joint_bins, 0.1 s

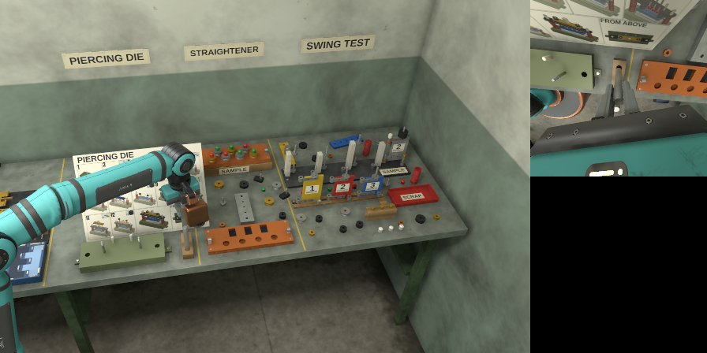R joints 52 7 93 0 80 104, 471 -524 150, 0 0 -100, 40 -92 0, 15. Base. Camera -654 -612 1300, 74 -12 -67, -13 -99 3

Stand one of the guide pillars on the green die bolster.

126 123 128 128 132 134 0 128 128 128
